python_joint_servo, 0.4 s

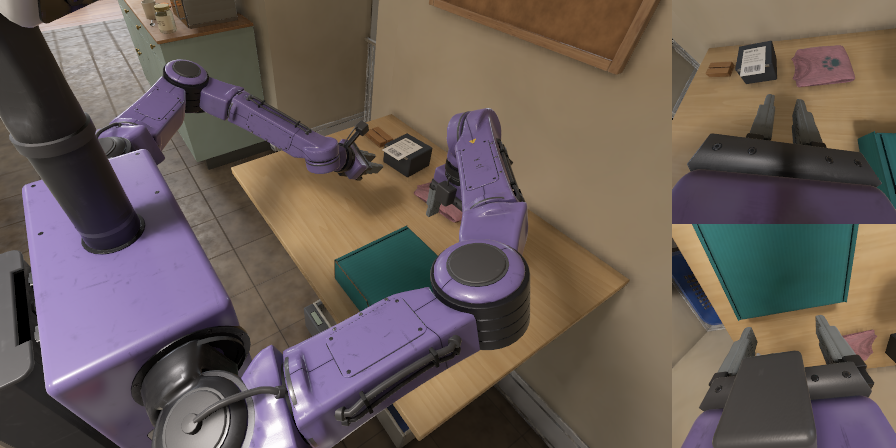R joints 105 15 75 65 75 104 16, 596 -66 240, 0 0 -100, 3 100 0, 86. L joints 100 52 62 109 6 66 57, 646 247 181, 84 12 -52, -5 -95 -31, 28. Torso joints 839. Base. Camera 97 -404 795, 39 59 -71, 83 -55 0
right.servo_j([1.834, 0.260, 1.302, 1.134, 1.311, 1.820, 0.287])
right.gripper.move(0.086)
left.servo_j([1.739, 0.914, 1.077, 1.895, 0.096, 1.161, 0.993])
left.gripper.move(0.028)
torso.move(0.839)
base.move(0.000, 0.000, 0.000)

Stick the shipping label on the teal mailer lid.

right.servo_j([1.851, 0.271, 1.308, 1.168, 1.313, 1.831, 0.303])
left.servo_j([1.727, 0.863, 0.998, 1.764, -0.082, 1.122, 0.841])
